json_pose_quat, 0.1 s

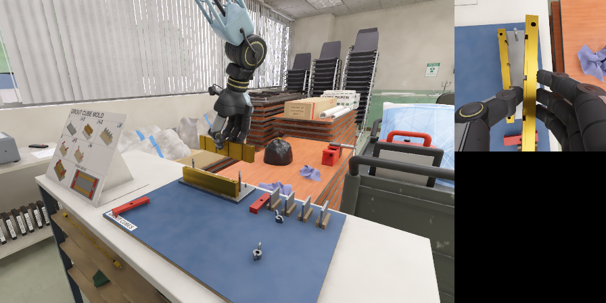R 797 147 1035, 3 34 -94, 100 4 5, 12, tips 0 -20 176, 30 15 178, 0 15 178, -30 15 178. Camera 338 -356 1220, 65 70 -31, 73 -68 -2
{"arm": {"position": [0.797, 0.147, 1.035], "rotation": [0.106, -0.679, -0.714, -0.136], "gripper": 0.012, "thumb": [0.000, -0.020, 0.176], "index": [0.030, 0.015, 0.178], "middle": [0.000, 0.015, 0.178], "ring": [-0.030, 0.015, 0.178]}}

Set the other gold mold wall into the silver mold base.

{"arm": {"position": [0.807, 0.176, 1.006], "rotation": [0.114, -0.643, -0.745, -0.135], "gripper": 0.000, "thumb": [0.000, 0.003, 0.165], "index": [0.030, 0.004, 0.173], "middle": [0.000, 0.004, 0.173], "ring": [-0.030, 0.002, 0.173]}}
